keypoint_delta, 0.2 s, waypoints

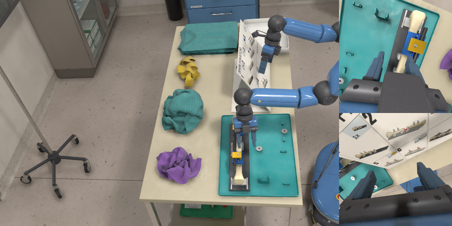R 244 1286 1483, -22 97 -6, 47 16 87, 94. L 101 1374 1095, -1 94 -33, -100 -1 1, 51. Base. Camera 1504, -12 71 69, 99 17 0

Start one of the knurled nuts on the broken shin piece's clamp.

R500500500 L524515508505508526504508535 B500500500
